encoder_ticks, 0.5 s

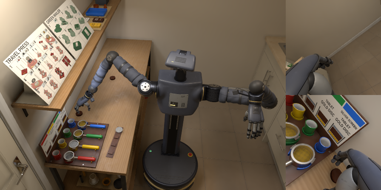R joints 51 133 -121 97 146 5 -16, 14 -738 90, 0 0 -100, 38 -92 0, 69, tips 15 5 124, 24 89 126, 6 89 125, -10 40 67, -22 39 60. L joints 110 73 -58 113 91 -106 39, 420 351 484, 0 0 -100, -100 0 0, 96, tips 15 12 123, 21 -106 124, 4 -106 125, -13 -107 122, -28 -104 102. Torso joints 695. Base. Camera 1293 -94 1440, -74 -9 -66, -12 99 -1
2631,3557,671,3149,3706,2099,1864,69,15,5,124,24,89,126,6,89,125,-10,40,67,-22,39,60,3298,2882,1385,3333,3089,842,2486,96,15,12,123,21,-106,124,4,-106,125,-13,-107,122,-28,-104,102,695,0,0,2048

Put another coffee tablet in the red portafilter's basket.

2306,3382,735,3024,3814,2141,2280,69,15,4,124,24,89,126,6,89,125,-10,40,67,-21,38,59,3298,2882,1385,3333,3089,842,2486,96,15,12,123,21,-106,124,4,-106,125,-13,-107,122,-28,-104,102,695,0,0,2048
